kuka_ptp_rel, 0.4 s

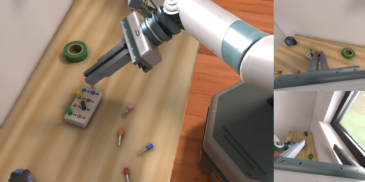R joints 54 71 -19 140 -109 77 30, 554 -316 431, 81 29 -51, 42 -89 16, 128. L joints 74 9 -105 99 -165 72 95, 690 -112 73, 78 -23 -59, -29 -96 0, 8. Torso joints 728. Camera 873 423 710, -31 -55 -78, -86 51 -2

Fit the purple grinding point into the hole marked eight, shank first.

R: PTP_REL {A1 0.13, A2 -0.21, A3 -0.16, A4 0.11, A5 -0.18, A6 0.21, A7 0.13}
L: PTP_REL {A1 10.04, A2 -4.54, A3 -15.30, A4 0.00, A5 1.28, A6 -3.60, A7 16.50}
L: GRIP(0.0)
